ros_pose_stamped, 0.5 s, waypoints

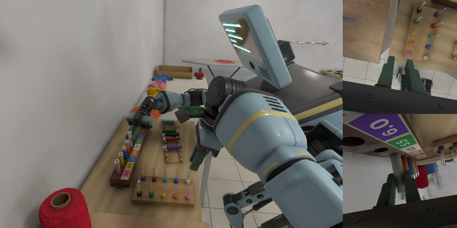R 660 -39 86, 24 88 -42, -97 26 0, 16. L 395 252 225, 26 1 -97, 1 -100 -1, 21. Base. Camera 441 647 567, 5 -89 -45, -100 -8 4
right_pose: {position: {x: 0.6598, y: -0.0391, z: 0.0858}, orientation: {x: -0.512, y: 0.669, z: 0.328, w: 0.427}}
right_gripper: {position: 0.0164}
left_pose: {position: {x: 0.3949, y: 0.2517, z: 0.2252}, orientation: {x: -0.991, y: -0.004, z: -0.131, w: 0.004}}
left_gripper: {position: 0.0210}
base: {forward: 0.0000, left: 0.0000, turn_left: 0.000}

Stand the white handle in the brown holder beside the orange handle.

right_pose: {position: {x: 0.6599, y: -0.0390, z: 0.0675}, orientation: {x: -0.512, y: 0.669, z: 0.327, w: 0.427}}
right_gripper: {position: 0.0004}
left_pose: {position: {x: 0.3953, y: 0.2516, z: 0.2252}, orientation: {x: -0.991, y: -0.004, z: -0.131, w: 0.004}}
